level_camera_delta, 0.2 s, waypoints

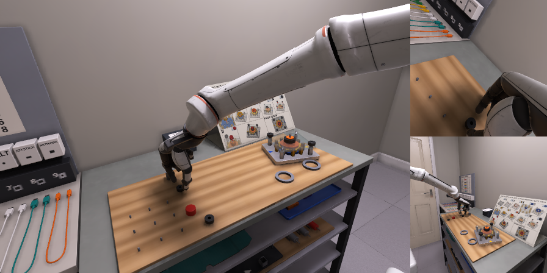R -115 409 564, 0 100 0, -71 0 70, 20, tips 21 37 177, 21 96 178, 9 62 105, -14 57 94, -30 55 85. Base. Camera 1257, -3 42 91, 100 8 0

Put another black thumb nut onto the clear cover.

R500510500500500500499t500500500i499500500m500500500l500500499 B500500500
